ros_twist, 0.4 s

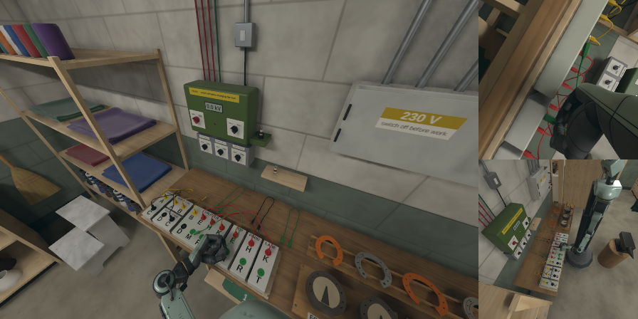R 267 -333 88, -81 -56 -18, 57 -83 0, 0, tips 22 44 129, 25 67 132, 8 52 86, -14 48 77. Base. Head -62 38. Camera 71 -77 838, 37 -70 -62, -88 -47 0

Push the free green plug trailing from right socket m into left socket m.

twist: {linear: {x: 0.016, y: 0.011, z: 0.021}, angular: {x: 0.00, y: 0.00, z: 0.00}}
gripper: {position: 0.011}
thumb: {thumb_x: 0.000, thumb_y: -0.020, thumb_z: 0.000}
index: {index_x: -0.002, index_y: 0.024, index_z: -0.003}
middle: {middle_x: 0.000, middle_y: 0.000, middle_z: 0.006}
ring: {ring_x: 0.000, ring_y: 0.000, ring_z: 0.008}
cmd_vel: {linear: {x: 0.000, y: 0.000}, angular: {z: 0.000}}
head: {pan: 0.00, tilt: 0.00}
